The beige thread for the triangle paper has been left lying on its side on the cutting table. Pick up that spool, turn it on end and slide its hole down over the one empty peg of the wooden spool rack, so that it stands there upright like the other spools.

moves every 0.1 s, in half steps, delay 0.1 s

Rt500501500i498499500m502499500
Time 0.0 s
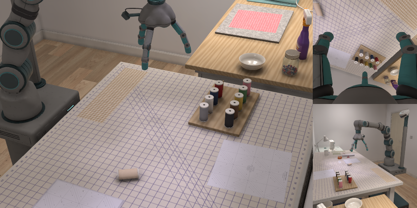C534 R497680592500600500541500591185t500394679i591553679m409553679e393627614

Ri495497501m505497501
Rt500516505i481489506m519489506
Rt500517505i481489505m519489505
Rt500515504i481489504m519489504
Rt500509502i481489503m519489503
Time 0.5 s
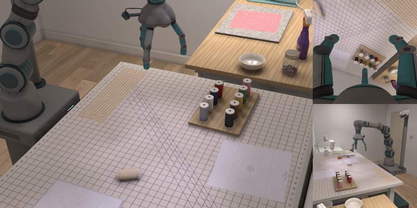C534 R497680592500600500541500591149t500411684i571541684m429541684e393627614

Rt500507500i481489501m519489501
Rt500507500i482490500m518490500
Rt500507500i483490500m517490500
Rt500509500i486492500m514492500
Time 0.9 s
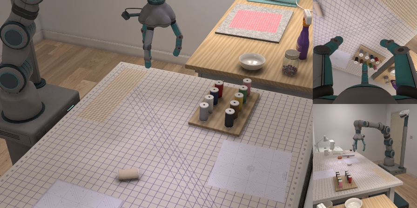C534 R497680592500600500541500591113t500419684i551530685m449530685e393627614

Rt500511499i487492500m513492500
Rt500511498i487492499m513492499
Rt500510497i487492498m513492498
Rt500510497i487492498m513492498
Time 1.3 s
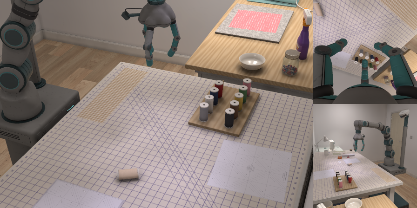C534 R497680592500600500541500591079t500433683i535520685m465520685e393627614

R498504495t500510496i487493497m513493497
R495512484i487493497m513493497
R490528466501498503500i487493496m513493496
R484544447500494504500t500501500i489494497m511494497
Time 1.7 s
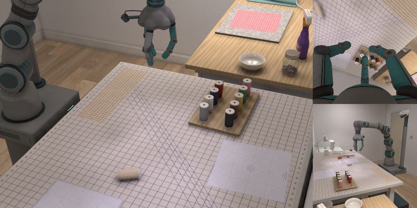C534 R496682590500600500541500591047t500444679i519511682m481511682e393626613

R479560431502488510500
R475566420503482513500i497498499m503498499
R475572416504478515500
R475570416504476518500
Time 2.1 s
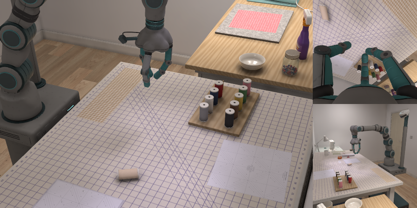C534 R491696574492600502531501595034t500445679i511506679m489506679e395628609

R475572416504476518500
R475572416504476518500
R475570416505478516500
R475572416507478517500
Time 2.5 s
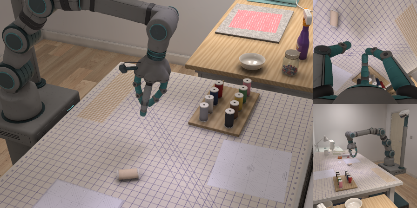C534 R484714553476597504511499599034t500445679i511506679m489506679e406636599

R475572416507478517500
R474572418510478516500
R474570418509480513500
R476570419505484512500
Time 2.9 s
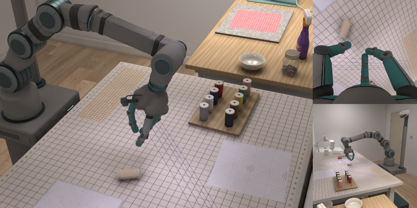C534 R479728537465593506497492600034t500445679i511506679m489506679e414643592

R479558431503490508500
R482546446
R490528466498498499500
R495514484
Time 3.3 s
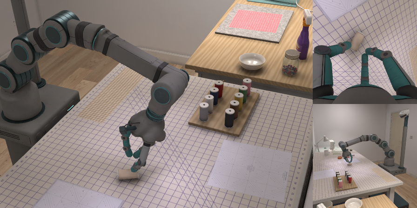C534 R475740523460591507491489599034t500445679i511506679m489506679e419653583

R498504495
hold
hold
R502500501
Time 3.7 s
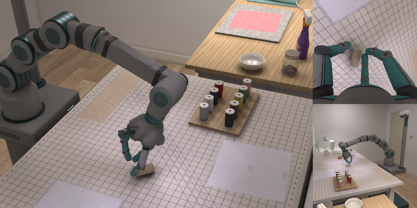C534 R474741521460592506490490599034t500445679i511506679m489506679e419653582

R503510504500498500500
R504522506
R503534504500498500500
R503540499
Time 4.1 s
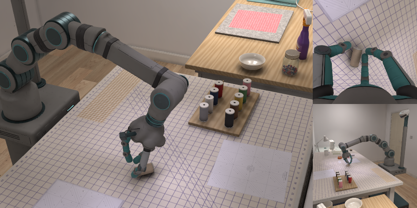C534 R475744522460592505489490599034t500445679i511506679m489506679e420654582

R501534498
R502522496
hold
R500502500
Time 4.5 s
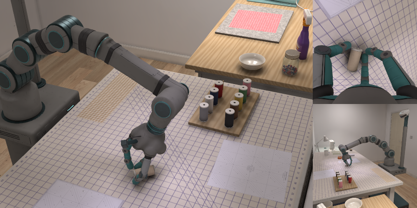C534 R475751522460592505489489599034t500445679i511506679m489506679e422656581

hold
hold
R504492500500498500500
R509484500500494500500
R516480504500486500500
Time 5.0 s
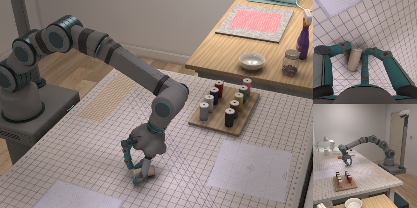C534 R476750522460592505488490599034t500445679i511506679m489506679e422656581

R521480506500480500500
R525488508500478500500
R527498509500478500500
R529508510500484500500
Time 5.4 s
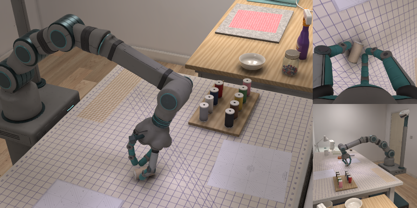C534 R480746523460592500475489596034t500445679i511506679m489506679e423656583

R526516506500490500500
R517520502
R509516500
R503508499
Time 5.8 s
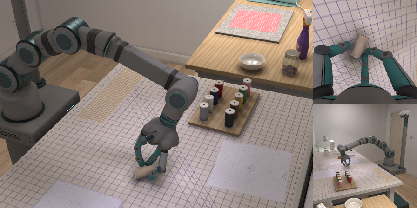C534 R485749524460591496467489594034t500445679i511506679m489506679e426660584

hold
hold
R500500500t500513500
Rt500516501
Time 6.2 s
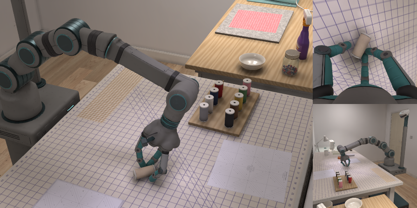C534 R486750524460592496467489594033t500445679i511506679m489506679e427661584

Rt500516500
Rt500516499
Rt500519497i500499499m500499499
Rt500521495i499496498m500496498
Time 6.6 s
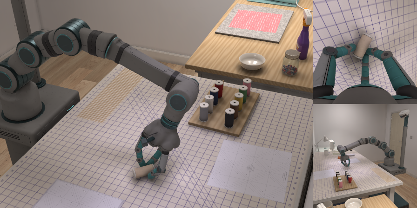C534 R486750524460592496467489594026t500461681i511509680m489509680e427661584

Rt500524492i499491497m501492497
Rt500524489i499486496m501486496
Rt500522489i498483494m503482494
Rt500520490i495481493m505481493
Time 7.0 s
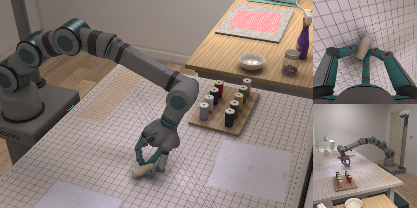C534 R486750524460592496467489594025t500465681i511512680m489512680e427661584

hold
hold
R503480504
R505458507
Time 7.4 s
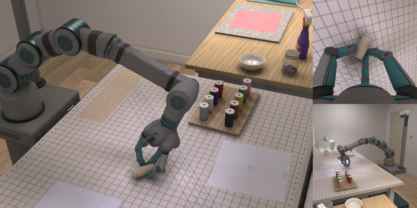C534 R486750524460591496467489594024t500462681i510509679m489509679e427661584

R511426514
R512410517
R511418514
R505450512
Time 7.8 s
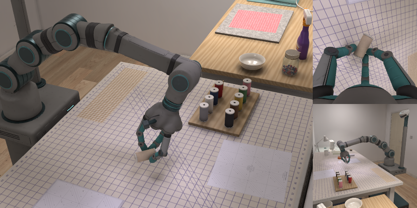C534 R488734527461592496467490594024t500462681i510509679m489508679e425657586

R504476506
hold
R500500500
hold
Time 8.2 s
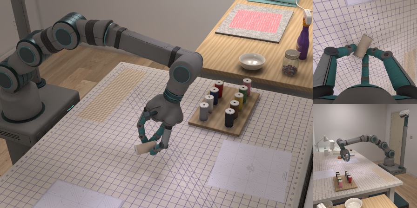C534 R488729528460592496467489594024t500462681i510509679m489508679e425656587

hold
R506494510
R513484522498502499500
R526472542494504495500
R537462559489508490500
